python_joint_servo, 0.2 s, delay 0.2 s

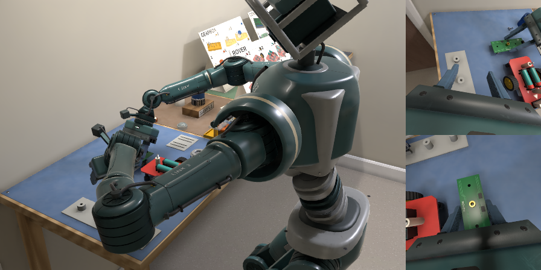R joints 79 15 -98 63 -66 51 -53, 559 37 38, 2 58 -81, 100 -2 1, 55. L joints 72 79 -82 131 -125 49 39, 452 247 131, 62 -27 -74, -41 -91 -1, 66. Torso joints 365. Base. Camera -257 911 745, 47 -75 -47, -85 -52 0
right.servo_j([1.387, 0.263, -1.703, 1.098, -1.159, 0.886, -0.922])
right.gripper.move(0.055)
left.servo_j([1.249, 1.376, -1.433, 2.290, -2.180, 0.852, 0.673])
left.gripper.move(0.066)
torso.move(0.365)
base.move(0.000, 0.000, 0.000)

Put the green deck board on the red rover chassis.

right.servo_j([1.715, 0.318, -1.954, 1.520, -1.386, 0.732, -0.011])
right.gripper.move(0.045)
left.servo_j([1.242, 1.373, -1.438, 2.285, -2.191, 0.845, 0.677])
torso.move(0.369)
